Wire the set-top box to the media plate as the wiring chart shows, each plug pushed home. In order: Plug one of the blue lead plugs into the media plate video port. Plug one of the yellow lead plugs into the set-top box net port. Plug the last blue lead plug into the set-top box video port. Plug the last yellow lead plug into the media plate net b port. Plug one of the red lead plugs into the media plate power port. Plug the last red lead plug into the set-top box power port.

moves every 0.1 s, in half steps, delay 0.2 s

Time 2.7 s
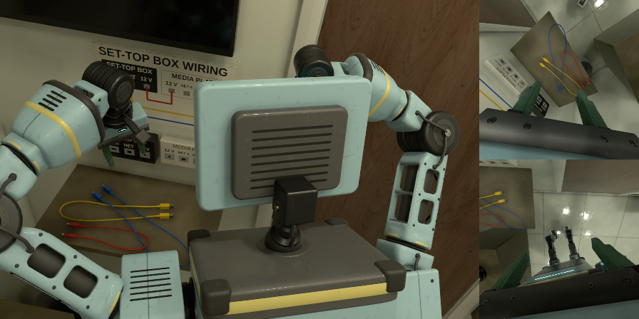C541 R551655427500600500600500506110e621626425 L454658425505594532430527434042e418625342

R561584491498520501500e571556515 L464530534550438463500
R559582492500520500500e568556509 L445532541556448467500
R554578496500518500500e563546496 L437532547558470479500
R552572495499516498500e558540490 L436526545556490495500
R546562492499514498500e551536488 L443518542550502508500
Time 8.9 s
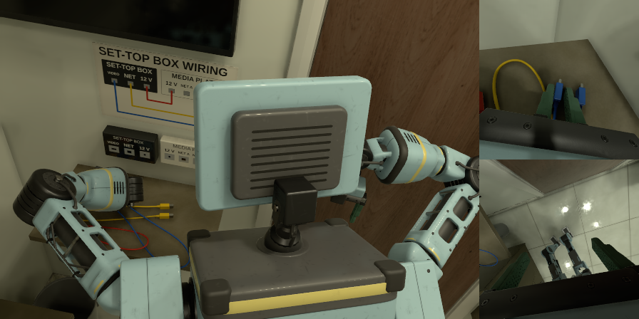C541 R580694422500600499597500476110e656651421 L414747475439565546560500580019e417666396

L500508500
L500506500
L500508500
L500500500
hold
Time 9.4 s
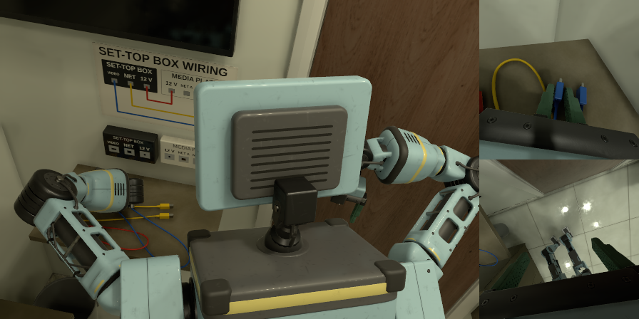C541 R580694422500600499597500476110e656651422 L414748475438564546560500580019e417667396

hold
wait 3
L500502500
L500504500501500497481
hold
L500504500500500500500
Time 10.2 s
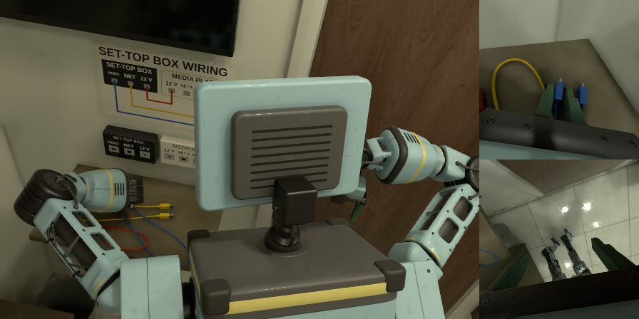C541 R580694422500600499597500476110e656651422 L414748475439564546560499580012e417666396

L500502500
hold
hold
L503472501499508496500
L507446501498518490500
L527438498495532483500
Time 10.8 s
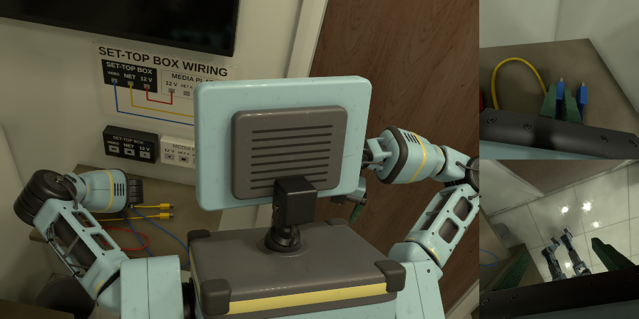C541 R580694422500600499597500476110e656651421 L414748475439565546560500580011e416665395

L548448496492546475500
L561458495494552470500
L564468492495550465500
L567474490496548463500
L567476490500546461500
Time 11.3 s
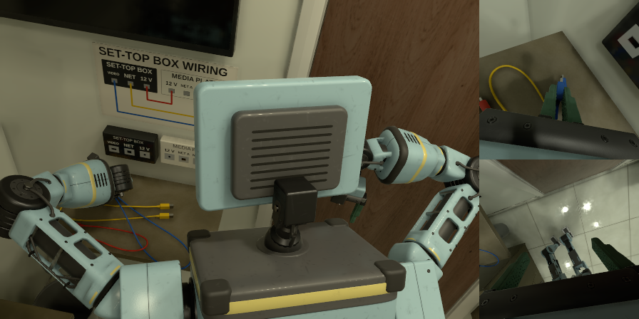C541 R580694422500600499597500476110e656651421 L425733474474576559584488553011e407658378

L567476490503542458500e478518461
L567476490504538455500e475538465
L566478489505534453500e476554473
L568478488506530450500e479562480
L571478489506522446500e483566485
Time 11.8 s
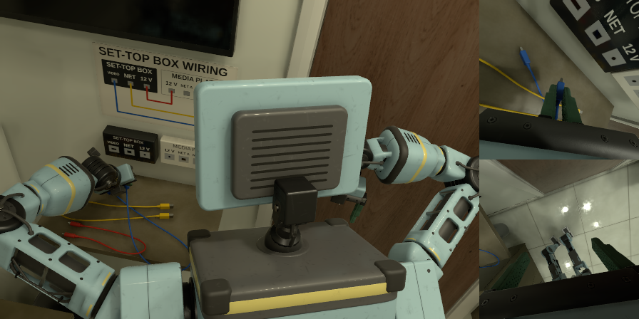C541 R580694422500600499597500476110e656651421 L445726470532574560586451515011e401664368

L571478489508516443500
L566480489508512443500
L561478491506506446500
L555484493504500451500e499536503
L550486495505498457500e501532502
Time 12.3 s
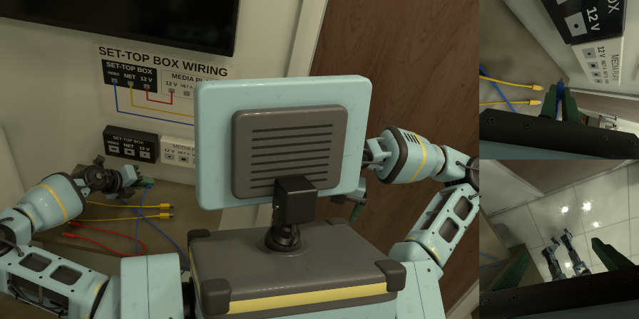C541 R580694422500600499597500476110e656651421 L462720468568547556556417500011e398680365

L545486495502496462500e501532502
L539488495502494467500e502532499
L536494494501494470500
L535490497502492471500
L535494497501492476500
